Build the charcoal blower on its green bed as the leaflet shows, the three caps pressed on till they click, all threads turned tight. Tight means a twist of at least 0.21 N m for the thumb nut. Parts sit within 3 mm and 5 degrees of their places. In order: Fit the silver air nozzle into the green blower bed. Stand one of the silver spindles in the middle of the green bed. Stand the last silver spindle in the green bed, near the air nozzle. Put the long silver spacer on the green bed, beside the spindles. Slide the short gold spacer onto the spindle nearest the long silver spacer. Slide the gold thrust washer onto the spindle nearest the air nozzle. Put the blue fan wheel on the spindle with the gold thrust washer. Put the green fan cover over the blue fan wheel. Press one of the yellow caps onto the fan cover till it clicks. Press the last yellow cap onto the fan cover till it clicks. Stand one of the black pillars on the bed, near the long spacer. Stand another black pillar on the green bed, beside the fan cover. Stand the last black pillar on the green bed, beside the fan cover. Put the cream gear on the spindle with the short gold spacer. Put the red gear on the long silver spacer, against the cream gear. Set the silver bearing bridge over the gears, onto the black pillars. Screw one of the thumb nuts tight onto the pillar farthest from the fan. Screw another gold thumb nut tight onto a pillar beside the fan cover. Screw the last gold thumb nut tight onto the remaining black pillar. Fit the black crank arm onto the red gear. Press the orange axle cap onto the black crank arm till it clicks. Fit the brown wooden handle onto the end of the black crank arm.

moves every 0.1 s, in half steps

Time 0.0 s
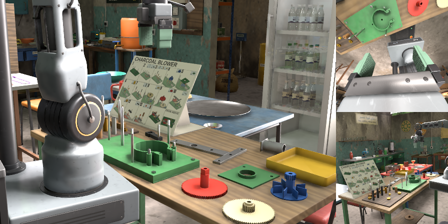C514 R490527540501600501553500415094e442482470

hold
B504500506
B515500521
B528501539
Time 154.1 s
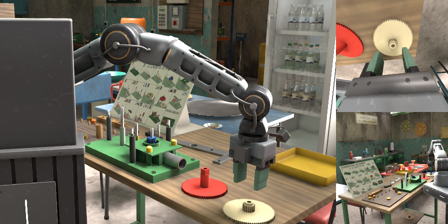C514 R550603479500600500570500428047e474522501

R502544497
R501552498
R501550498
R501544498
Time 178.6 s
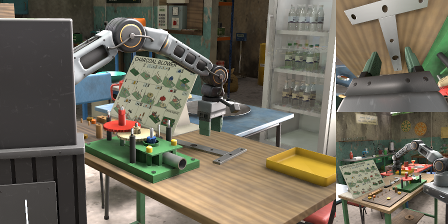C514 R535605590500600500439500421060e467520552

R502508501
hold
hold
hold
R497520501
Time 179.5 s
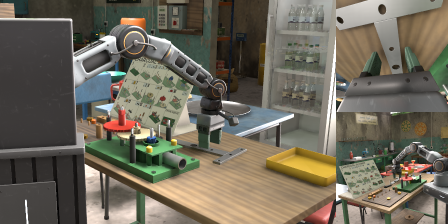C514 R535617590500600500439500421060e470525554

R500528500
R500512500
hold
R500500500
R500500500500500500460
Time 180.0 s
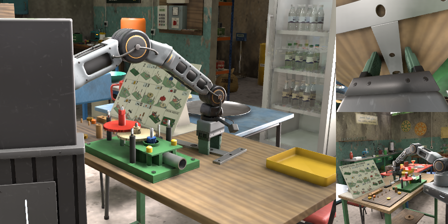C514 R535621590500600500439500421060e471527555

R500500500500500500460
R500500500500500500460
R498500499500500500460
R500500500500500500460
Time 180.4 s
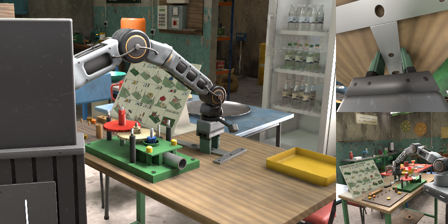C514 R535621590500600500439500421040e471527554

R500500500500500500460
hold
R500500500
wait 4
R500480500
R496456499
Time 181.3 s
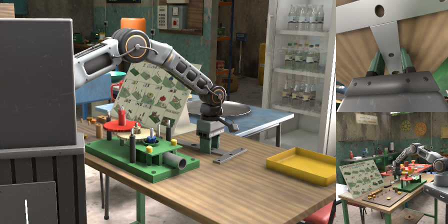C514 R535620590500600500439500421040e470527554

R486426495500502500500
R471408492
R455408488500504500500
R439418483500506500500
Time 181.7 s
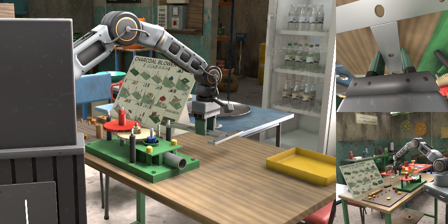C514 R529602589500600501438501422040e463513551

R425430478499506502500
R415440476499506502500
R409450477500508500500
R406456474500508500500
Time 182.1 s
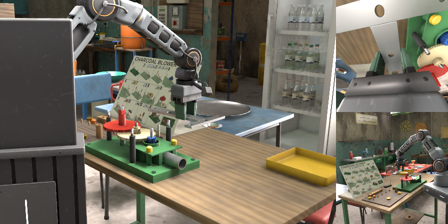C514 R511589584501600501434501425040e447497544

R406458472499506502500
R404458473499506502500
R404460473499506502500
R404462473500504500500
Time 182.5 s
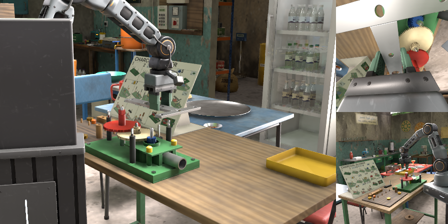C514 R490580577501600500430501429040e430486535

R406470474500504500500
R412480476499504502500
R444500483
R476516493
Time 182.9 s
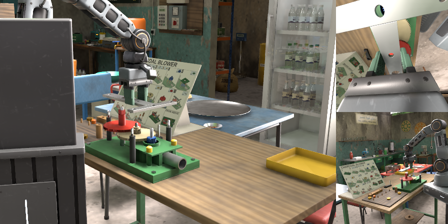C514 R473576572501600500428501430040e416482526

R494514498
R498504499
R500500500
hold
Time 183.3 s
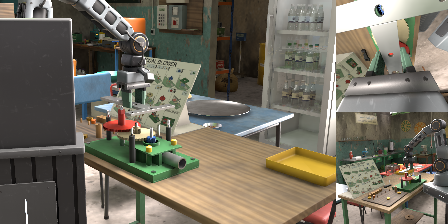C514 R472578572500600500428501430040e416482526

hold
hold
R500502500
R501508498
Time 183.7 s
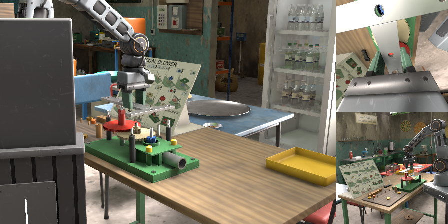C514 R472579572500600500428500430040e416482527

R501518498502502501500
R500524500
R500522500
R500516500
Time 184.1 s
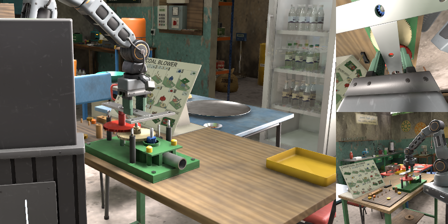C514 R472584572500600501428501431040e419483528

R500514500
R500516500
R500516500
R500514500
